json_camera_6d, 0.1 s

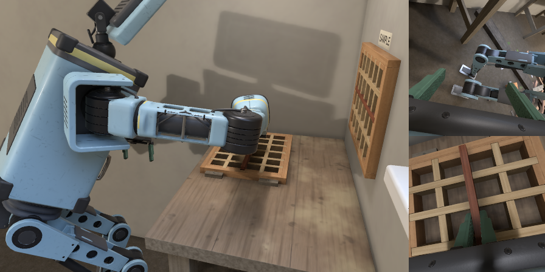R 188 31 1198, 17 62 77, 95 9 -29, 13. L -275 90 1296, 15 92 -37, -75 -14 -64, 110. Camera 1300, -2 -92 -38
{"right": {"position": [0.188, 0.031, 1.198], "rotation": [0.251, -0.782, 0.571, 0.953, 0.095, -0.289], "gripper": 0.013}, "left": {"position": [-0.275, 0.090, 1.296], "rotation": [0.642, -0.369, -0.672, -0.752, -0.137, -0.645], "gripper": 0.110}}

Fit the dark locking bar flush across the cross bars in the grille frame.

{"right": {"position": [0.186, 0.035, 1.194], "rotation": [0.252, -0.779, 0.574, 0.953, 0.095, -0.289], "gripper": 0.000}, "left": {"position": [-0.275, 0.090, 1.296], "rotation": [0.642, -0.369, -0.672, -0.752, -0.136, -0.644], "gripper": 0.110}}
